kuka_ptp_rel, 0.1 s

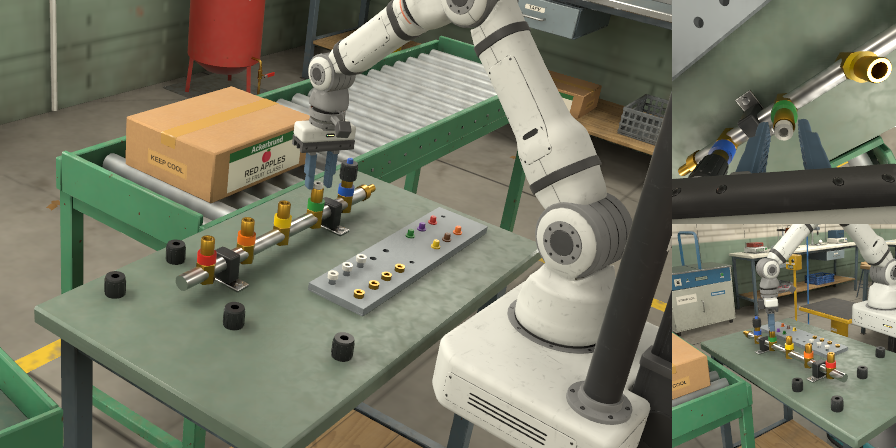R joints 8 38 94 0 48 17, 629 -78 118, 0 0 -100, 43 90 0, 29. Torso joints 520. Base. Camera -378 1245 866, 52 -73 -45, -77 -63 12

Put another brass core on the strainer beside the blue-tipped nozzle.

PTP_REL {A1 0.00, A2 -0.46, A3 -0.11, A4 -0.01, A5 0.58, A6 -1.49}
